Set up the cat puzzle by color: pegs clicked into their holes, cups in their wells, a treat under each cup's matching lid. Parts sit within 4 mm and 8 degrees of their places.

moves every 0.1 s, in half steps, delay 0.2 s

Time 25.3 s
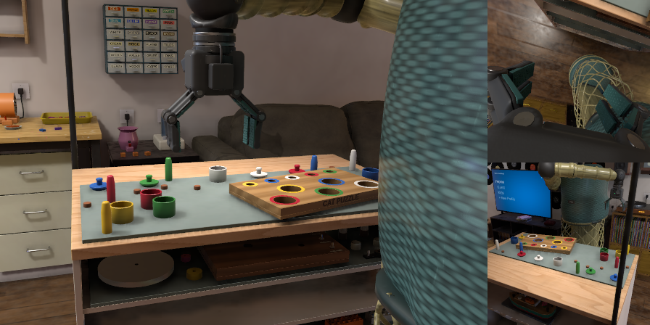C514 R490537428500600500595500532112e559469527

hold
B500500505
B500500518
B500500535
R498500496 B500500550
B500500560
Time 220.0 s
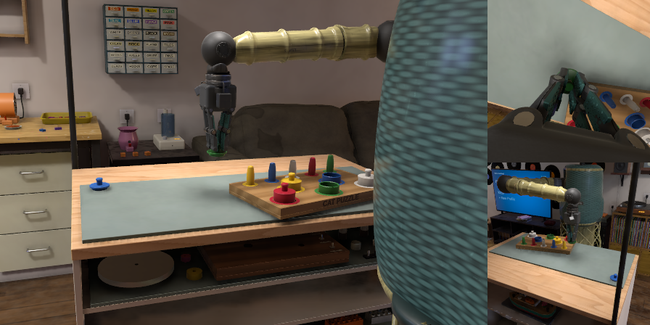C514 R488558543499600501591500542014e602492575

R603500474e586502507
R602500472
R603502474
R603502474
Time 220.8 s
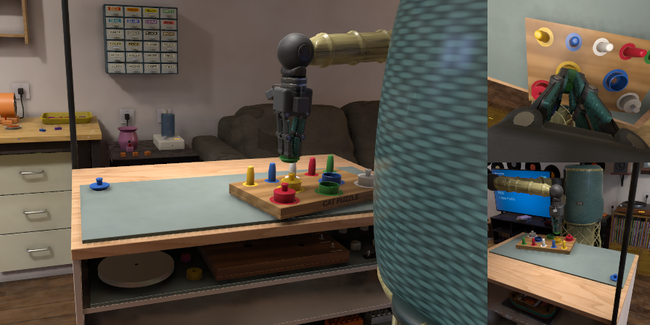C514 R534558531499600500591501542014e642493577

R584530478
R557534486
R530532492
R509518495
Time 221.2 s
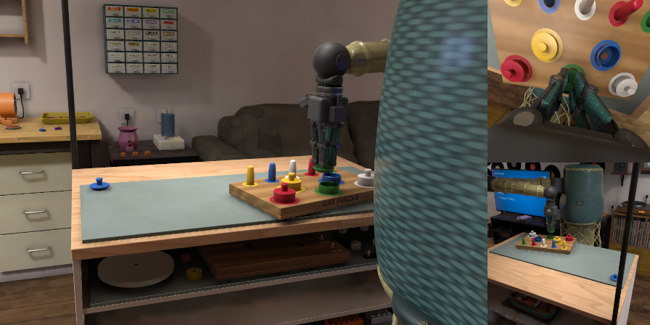C514 R553564526500600500591500542014e662497574

R502506499
hold
hold
hold
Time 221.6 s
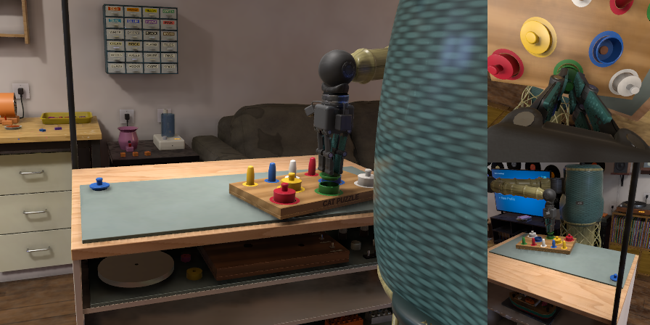C514 R556567526500600500591500542014e665499573

hold
R499508498
R499516498
R499518498
R499516498
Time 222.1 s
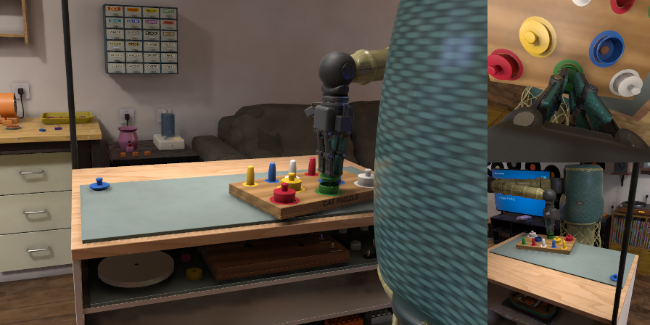C514 R555568526500600500591500542014e665499573

R499516498
R500518500
R500512500
hold
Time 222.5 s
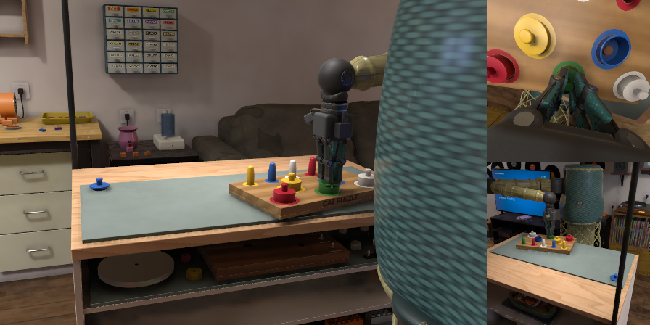C514 R555572526500600500591500542014e665500574

hold
R500506500500500500518
hold
hold
hold
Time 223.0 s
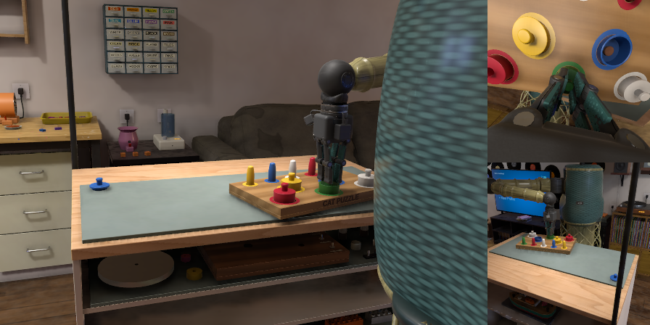C514 R555573526500600500591500542014e665501574

hold
hold
R497486500
R497466500
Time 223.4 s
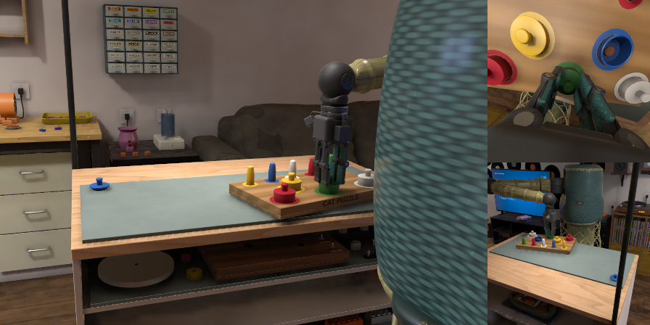C514 R555574526500600500591500542032e665501574

R474454502e479482506
R436458506e439488516
R407472511
R399488512
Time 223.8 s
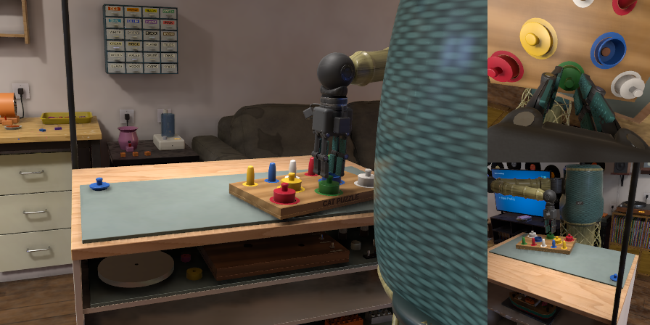C514 R553567526500600500591500542032e663498574

R399496512
R399498512
R395500515e406504506
R394502513
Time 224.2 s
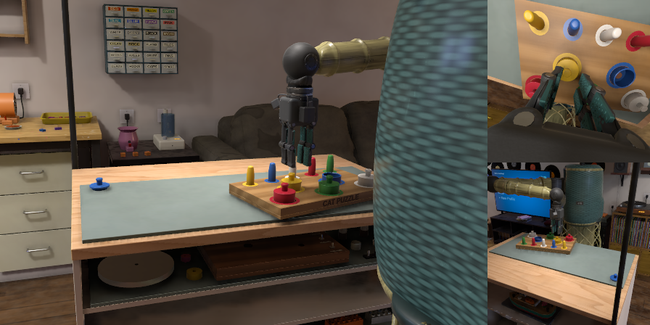C514 R532563529501600500591500542032e641496578

R396502512
R396500512
R397500514
R395500515
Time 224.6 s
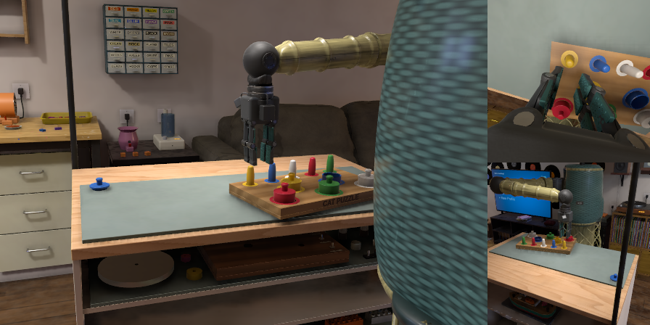C514 R509564532501600499591499542032e619495578

R395500515e411508483
R397502514e414514480
R397502514
R397500514
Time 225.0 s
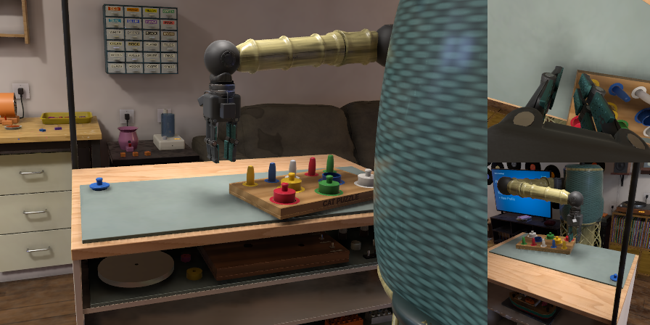C514 R486563535501600499591499542032e599495575

R397500514
R397500514
R398500515
R398500515
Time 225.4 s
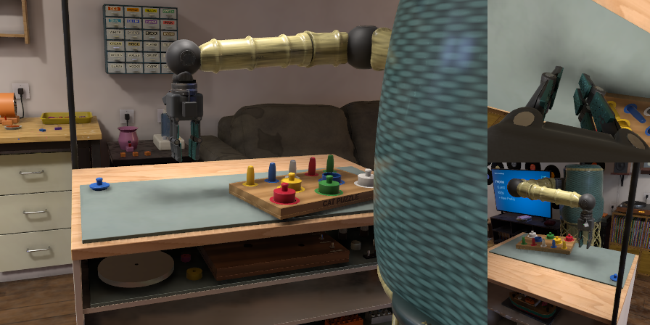C514 R463563538501600499591499542032e579497568

R397502514
R397504514
R398508515
R398514515
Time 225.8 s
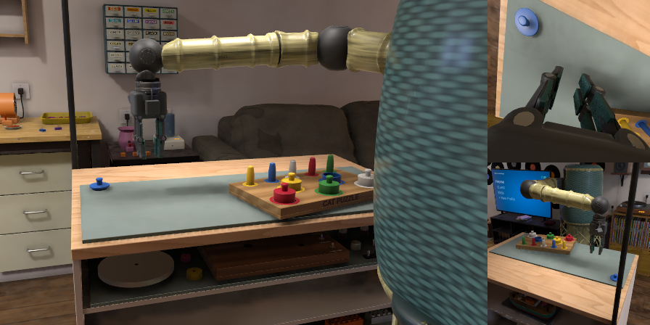C514 R440563541501600499591500542032e558498558

R403524514
R414536513
R437542510
R465540507
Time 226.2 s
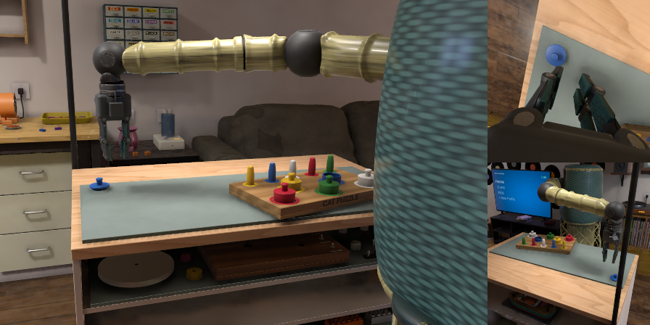C514 R418566544501600499591500542032e537502541

R486528505
R498514504
hold
hold
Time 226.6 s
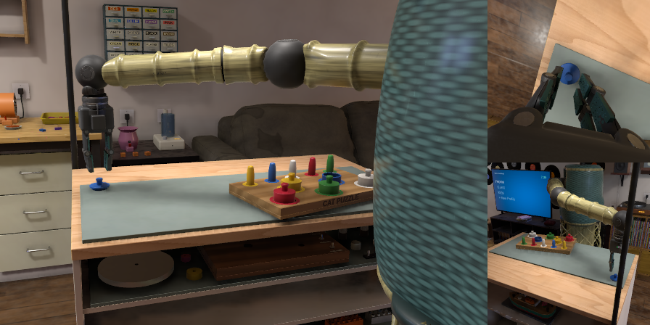C514 R408574545501600499591500542032e527508530

R500512500
R498526501
R498536501
R501534502
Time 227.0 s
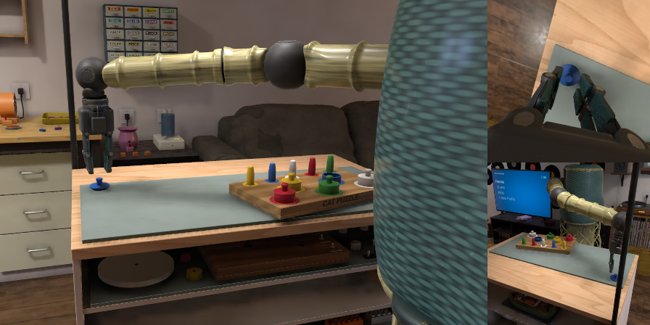C514 R408576545500600500591500542032e527508530

R504522502
R501510502
R500504500
hold
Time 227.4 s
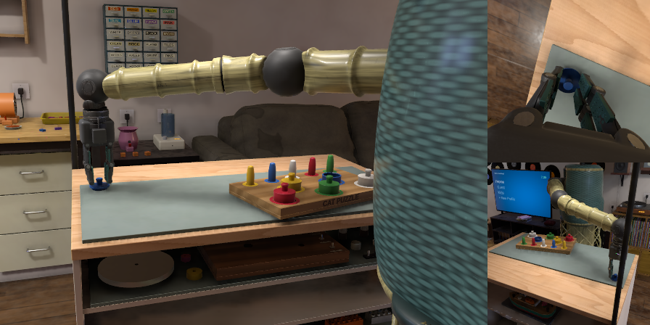C514 R408583545500600500591500542032e527512529

hold
R500498500500500500468
hold
hold
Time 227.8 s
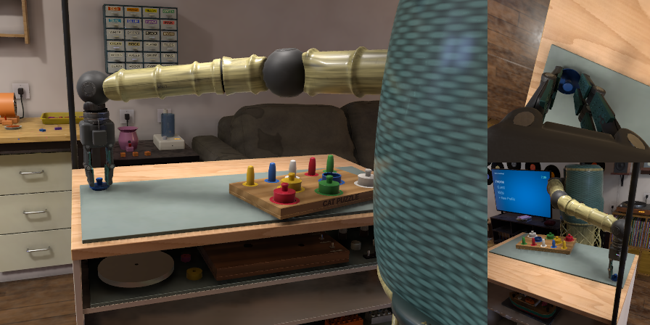C514 R408583545500600500591500542032e527512529

hold
hold
hold
R502474499
R507446500
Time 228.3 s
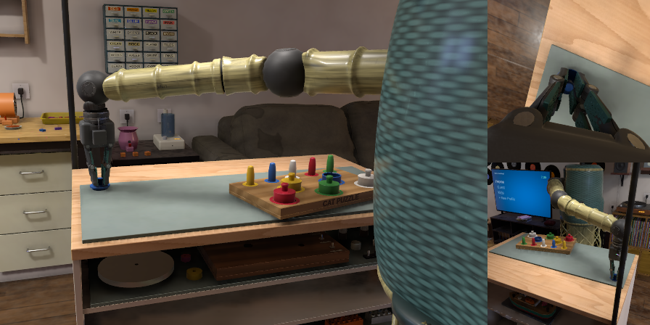C514 R408583545500600500591500542014e527512529

R526420500
R546412500
R571422504
R591444501e593468585
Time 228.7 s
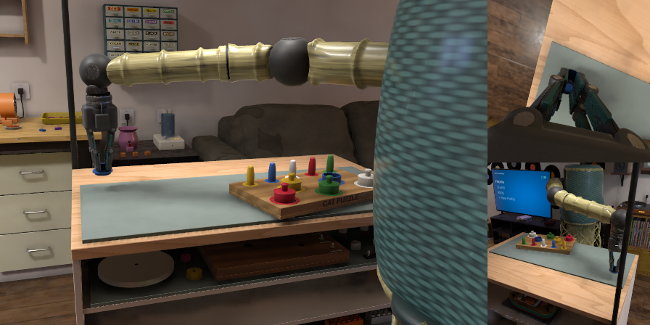C514 R412570545500600501591500542014e530506534

R602464502
R610478501
R611490500
R612496502
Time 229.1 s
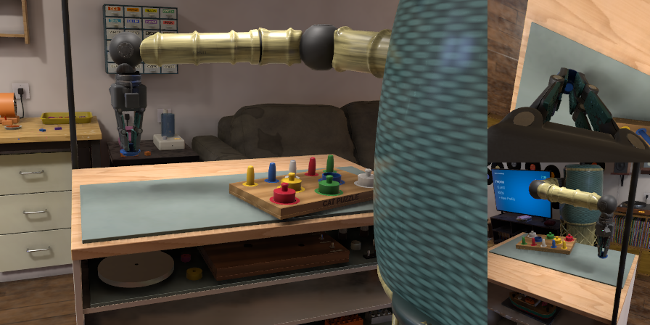C514 R432559546499600501591500542014e550497552

R614500503
R614502503
R612502502e607504544
R612502502
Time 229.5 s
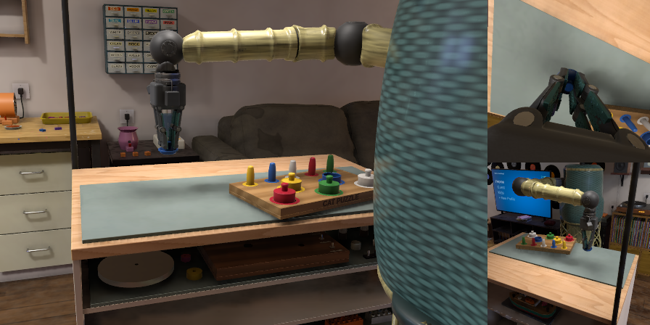C514 R457558546499600501591501542014e573494566

R612502502
R614500501
R611500500
R612502502e603506516
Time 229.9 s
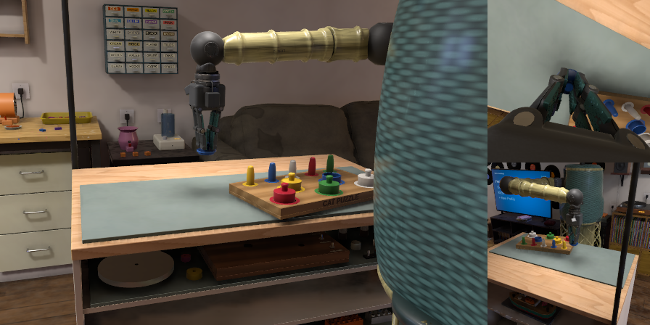C514 R481558547499600500591501542014e596494574

R612502502
R612500502
R612498502
R612502502e613510499
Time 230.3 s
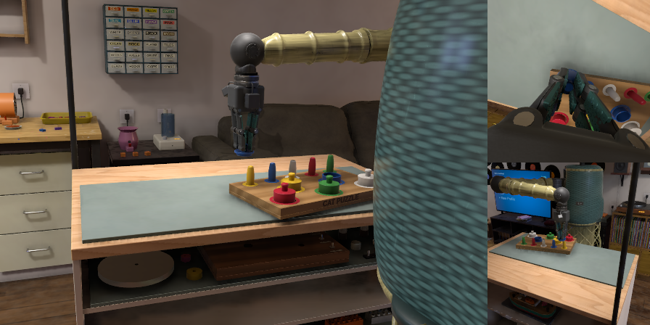C514 R506558547499600500591501542014e619494578

R612502502
R612504502
R612508502
R611510500
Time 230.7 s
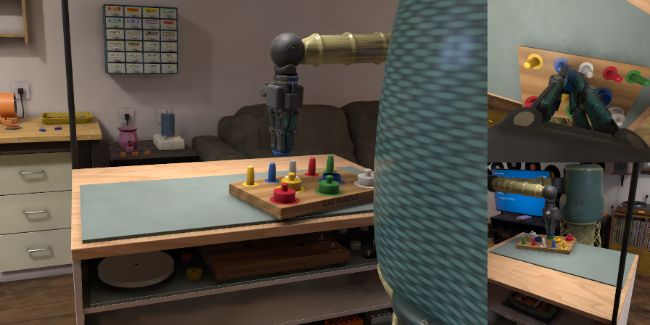C514 R531558548499600500591501542014e644495578

R607520501e611524470
R595530502499500498500
R564536501
R533532500
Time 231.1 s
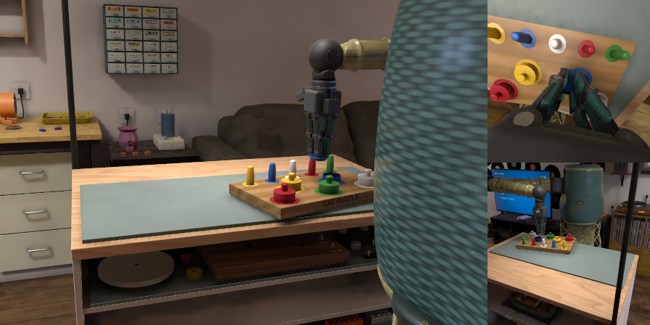C514 R554562548499600500591500542014e670497572

R512520499
hold
hold
hold
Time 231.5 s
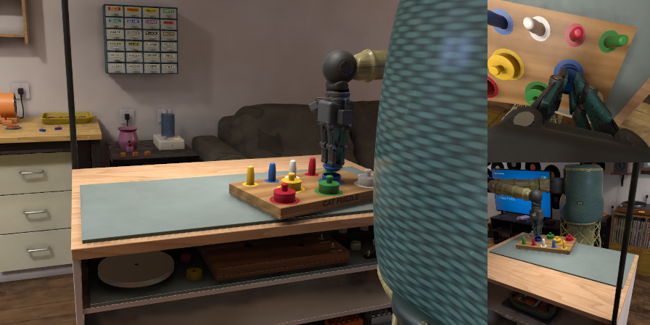C514 R561567548500600500591500542014e679501569

hold
hold
R499498498
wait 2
R497506500
R497514500
R499514498
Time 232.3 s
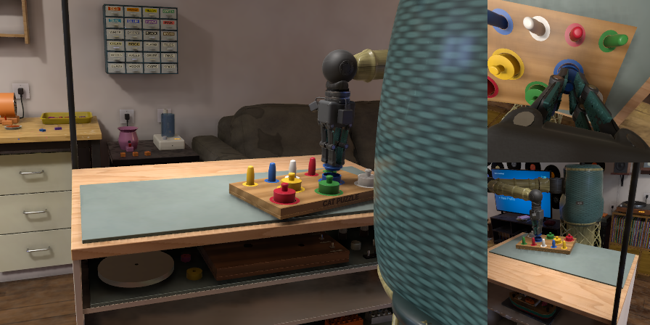C514 R561567548500600500591500542014e679501569

R499514498
R499516498
R500518500
R500512500
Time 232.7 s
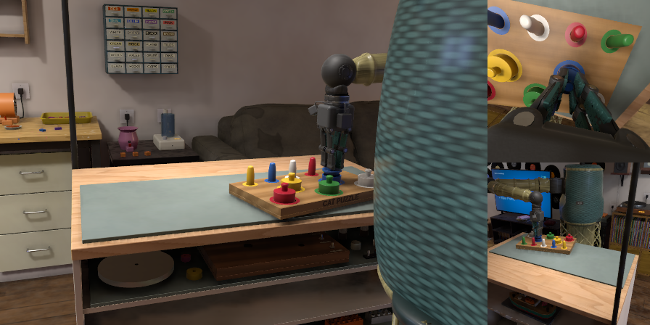C514 R561570548500600500591500542014e679501569

R500506500
R499502498
hold
hold
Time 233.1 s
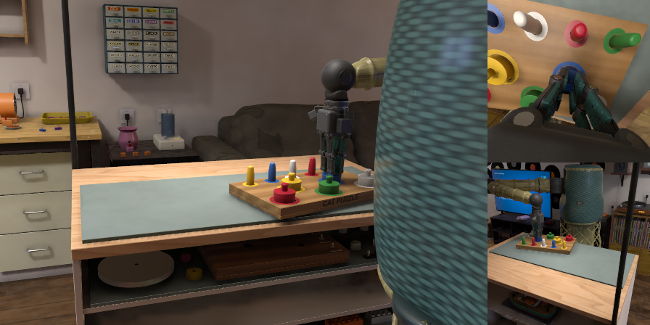C514 R561573548500600500591500542014e679502569

R500502500500500500518
hold
hold
hold
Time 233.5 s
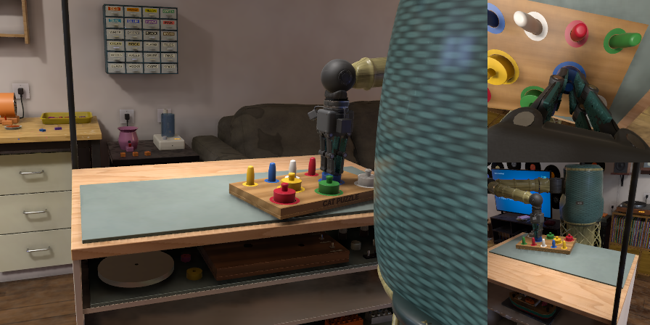C514 R561573548500600500591500542014e678502569

R499496498
R499480498
R499460498
R500434497
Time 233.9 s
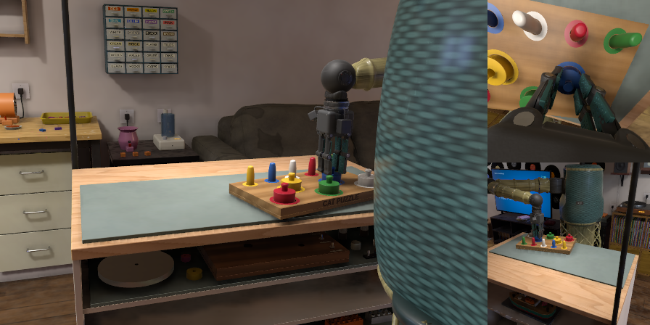C514 R561573548500600500591500542032e679502569

R499416498500500500538e503478498
R500412500
R500420500
R499440498
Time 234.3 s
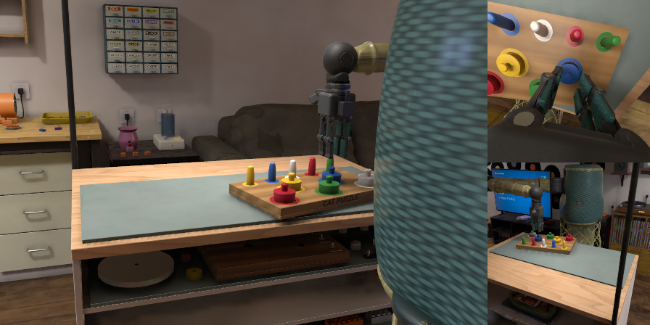C514 R561560548500600500591500542033e679498568

R499462498
R499484498
hold
R500500500
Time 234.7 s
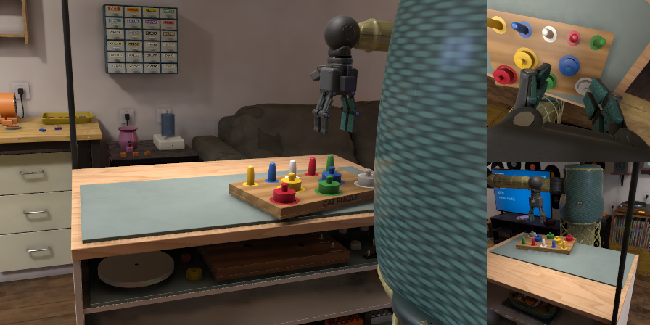C514 R561546548500600500591500542070e680493568

hold
hold
R499500498
hold
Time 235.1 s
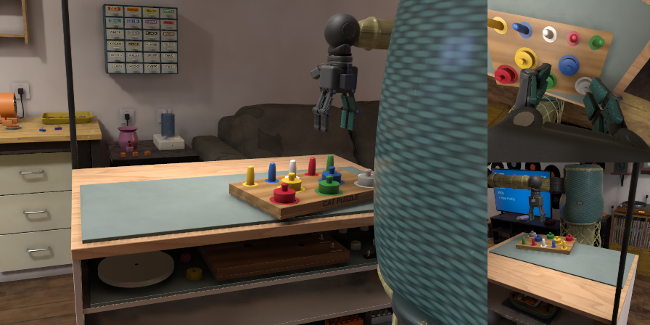C514 R561545548500600500591500542070e679493568

hold
hold
hold
hold
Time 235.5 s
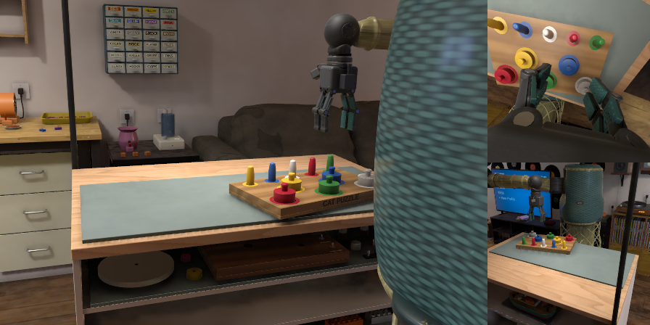C514 R561546548500600500591500542070e679493568

done
